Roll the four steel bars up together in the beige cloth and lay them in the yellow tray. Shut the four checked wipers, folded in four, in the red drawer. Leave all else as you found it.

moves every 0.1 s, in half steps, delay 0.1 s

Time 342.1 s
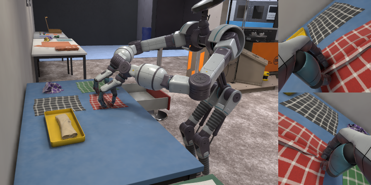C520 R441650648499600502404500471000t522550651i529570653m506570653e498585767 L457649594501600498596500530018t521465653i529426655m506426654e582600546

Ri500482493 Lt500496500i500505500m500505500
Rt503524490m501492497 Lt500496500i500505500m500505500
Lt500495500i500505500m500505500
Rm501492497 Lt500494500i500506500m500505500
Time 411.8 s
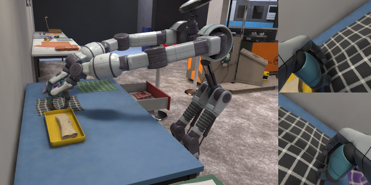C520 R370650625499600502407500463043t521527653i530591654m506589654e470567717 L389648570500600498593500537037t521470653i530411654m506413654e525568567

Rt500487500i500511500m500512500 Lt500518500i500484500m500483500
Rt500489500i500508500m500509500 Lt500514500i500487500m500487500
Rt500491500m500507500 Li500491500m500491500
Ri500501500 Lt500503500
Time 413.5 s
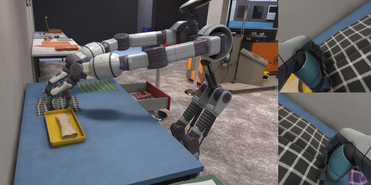C520 R370650625499600502407500463046t522528652i529592654m506596654e470567717 L389648570501600498593500537051t522475653i530404655m506403654e525567567

R500492500t500499500i500498500m500497500 L500494500
R500488500t500499500 L500490500i500501500
R500488500t500493501i500505501m500503501 L500488500t500504500i500499500m500499500
R498488501t500489501i500509501m500507501 L500490500t500508500i500496500m500496500
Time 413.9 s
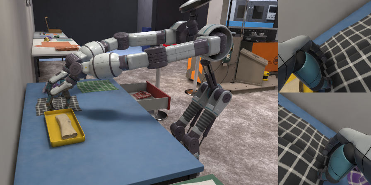C520 R370649625499600502407500463044t522526653i529590654m506593654e469565717 L389647570501600498593500537051t521476653i530405655m506405654e525566566

Rt500487500i500512500m500510500 Lt500510500i500492500m500492500
Rm500507500 Lt500510500i500491500m500492500
L500502500m500494500
R500500500 L500500500
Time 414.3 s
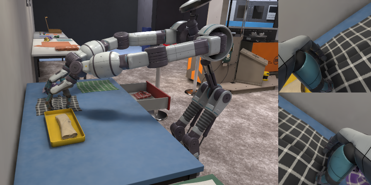C520 R370648625499600502407500463069t522513653i530603655m506603654e469565718 L389646570501600498593500537070t521487653i530396655m506396654e525566566

Rt500505500i500498500m500498500 Lt500495500i500502500m500502500
R502498499t500509500i500494500m500495500 L500498500t500491500i500506500m500506500
R504496498t500511500i500491500m500491500 L497498499t500488500i500510500m500510500
R503496496t500511500i500490500m500490500 L497498499t500489500i500511500m500511500
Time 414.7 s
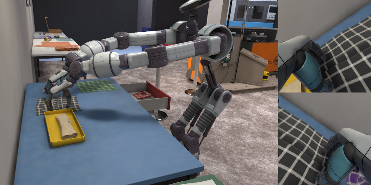C520 R370647625499600502407500463060t522519653i529599655m506600654e469565718 L389645570501600498593500537063t521482653i530399655m506399654e525566567

R501496497t500510500i500489500m500489500 L498498501t500490500i500511500m500511500
R503498496t500508500i500489500m500489500 L500498500t500491500i500511500m500511500
R504496498t500504499i500496499m500498499 L499496498t500499500i500502500m500501500
R504496498t500497500i500499500m500499500 L499496498t501488497i500508498m500504499
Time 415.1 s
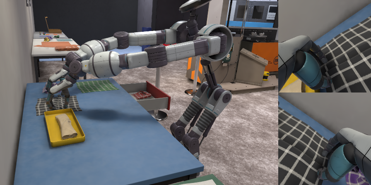C520 R370646624499600502407500463035t522530653i529586655m506586654e469564718 L389645570501600498593500537037t521471654i530413655m506413654e525566567

R504496498t500499500i500498500m500498500 L498496501t500499500i500502500m500502500
R505498496t500502501 L498498501t500499500i500501500m500501500
R503496496500502500500 L497498499500502500500t501490498i500506499m500504499
R503496496t500511498i500493499m500497499 L499496498t500501500i500500501m500501500
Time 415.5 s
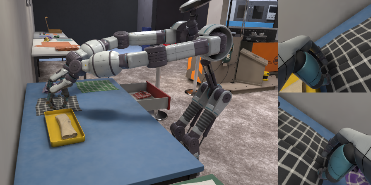C520 R371646624499600502407500463033t522530653i529584654m506584654e469563718 L388644570501600498593500537032t522467653i530415654m506414654e525566567

R504496498t499501500i501500500m500499500 L499496498t500498500i500502500m500501500
Lt499506502i500497501m500500501
Rt500496501m500501501 Li500499500
Ri500501500
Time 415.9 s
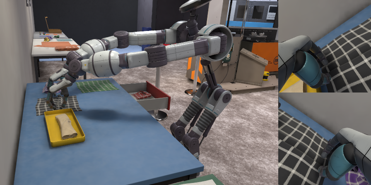C520 R372645624499600502407500464029t521533653i530583654m506583654e469563718 L388643570501600498593500536029t521466653i530417654m506416654e525565567

Lt500501500
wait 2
R500504500 L500504500
R500510500 L500508500
R500512500 L500512500
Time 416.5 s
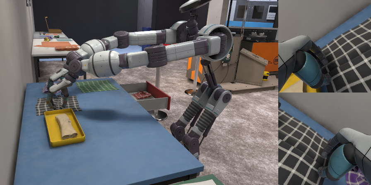C520 R372646624499600502407500464030t521532653i530583654m506584655e469564718 L388644570501600498593500536031t521468653i530417655m506416654e524566567

R500512500 L500512500
R500510500 L500510500
R500510500 L500508500
R500510500 L500508500
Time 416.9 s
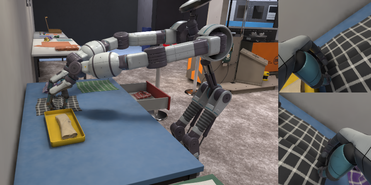C520 R372648624499600502407500464030t521532653i530583654m506584655e469565718 L388646570501600498593500536031t521468653i530417655m506416654e524567568

R500512500 L501510502
R500512500 L500510500
R500510500 L498510501
R500506500
